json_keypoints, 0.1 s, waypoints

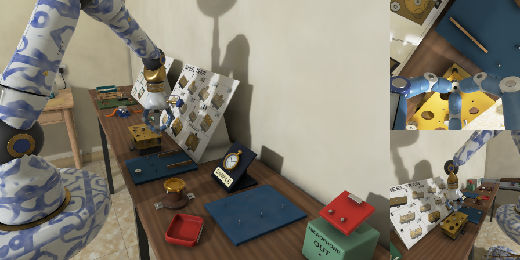R 438 232 938, 0 -1 -100, -98 -18 1, 13, tips 0 -14 132, 13 8 133, -13 7 133. Base. Camera 189 -604 1303, 39 84 -38, 90 -43 -1
{"arm": {"points": [438.3, 233.3, 1058.4, 454.0, 235.2, 938.3, 421.6, 229.3, 938.5], "thumb": [0.0, -13.9, 132.1], "index": [12.5, 7.9, 132.7], "middle": [-12.6, 7.3, 133.0]}, "base": [0.0, 0.0, 0.000]}

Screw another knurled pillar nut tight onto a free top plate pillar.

{"arm": {"points": [438.3, 233.2, 1056.1, 447.7, 233.9, 936.1, 428.0, 230.3, 936.2], "thumb": [0.0, -10.6, 129.6], "index": [8.0, 6.3, 129.9], "middle": [-9.1, 4.4, 130.5]}, "base": [0.3, 0.5, 0.000]}
